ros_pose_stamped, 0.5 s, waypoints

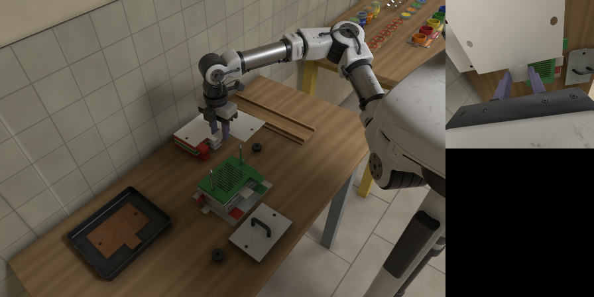R 688 176 178, 0 0 -100, -97 -24 0, 35. Base. Camera 53 582 856, 60 -39 -70, -60 -80 -7
pose: {position: {x: 0.6884, y: 0.1759, z: 0.1785}, orientation: {x: 0.786, y: -0.618, z: 0.001, w: 0.002}}
gripper: {position: 0.0349}
base: {forward: 0.0000, left: 0.0000, turn_left: 0.000}

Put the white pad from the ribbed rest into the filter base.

pose: {position: {x: 0.5995, y: 0.1959, z: 0.1952}, orientation: {x: 0.964, y: -0.267, z: -0.002, w: 0.002}}
gripper: {position: 0.0271}
